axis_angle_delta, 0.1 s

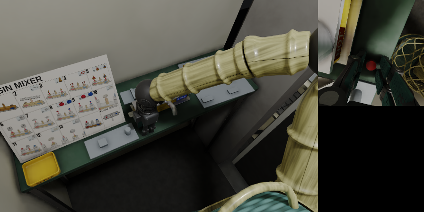R 547 17 19, 0 0 -100, -98 -20 0, 30. Base. Camera 147 155 832, 50 -22 -84, -29 -95 8

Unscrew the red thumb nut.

position: 0.0 0.0 0.4; rotation: 0.06 -0.05 -1.00 0.1
base: 0.0 0.0 0.0
